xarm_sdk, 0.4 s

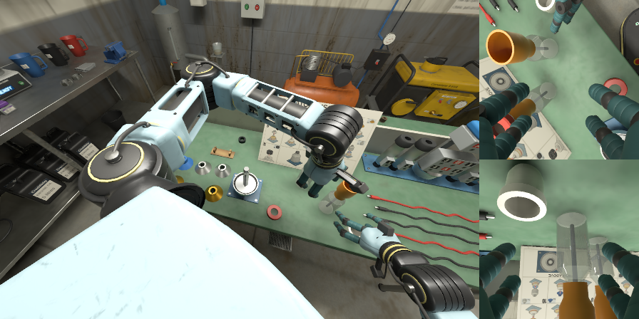R 470 -90 109, 53 49 -69, -68 74 0, 82, tips 19 -49 131, 19 49 131, -19 49 131, -19 -49 131. L 415 58 240, 29 -15 -95, -94 15 -31, 56, tips 18 36 131, 19 -36 131, -19 -36 131, -19 36 131. Base. Camera 103 54 637, 41 43 -80, 73 -69 0
right.set_servo_cartesian([470.0, -90.4, 109.4, 179.7, 46.7, -137.7])
right.set_gripper_position(627)
right.move_thumb(18.7, -49.5, 131.2)
right.move_index(18.6, 49.1, 130.7)
right.move_middle(-18.6, 49.1, 131.4)
right.move_ring(-18.6, -48.8, 131.3)
left.set_servo_cartesian([415.4, 57.9, 239.9, -161.9, -5.6, -100.7])
left.set_gripper_position(426)
left.move_thumb(18.4, 35.9, 130.8)
left.move_index(18.6, -36.3, 131.2)
left.move_middle(-18.6, -36.4, 131.0)
left.move_ring(-18.6, 36.1, 131.3)
base.move(0.0, 0.0, 0.0)

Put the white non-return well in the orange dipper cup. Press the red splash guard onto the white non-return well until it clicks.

right.set_servo_cartesian([460.4, -148.2, 115.4, 180.1, 32.1, -142.4])
right.set_gripper_position(630)
right.move_index(18.6, 49.5, 130.7)
right.move_middle(-18.6, 50.0, 131.2)
right.move_ring(-18.6, -49.9, 131.2)
left.set_servo_cartesian([410.4, 61.1, 239.9, -161.9, -5.8, -100.7])
left.set_gripper_position(428)
left.move_thumb(18.5, 35.7, 130.7)
left.move_index(18.6, -37.1, 131.2)
left.move_middle(-18.6, -36.7, 131.0)
left.move_ring(-18.6, 36.0, 131.2)
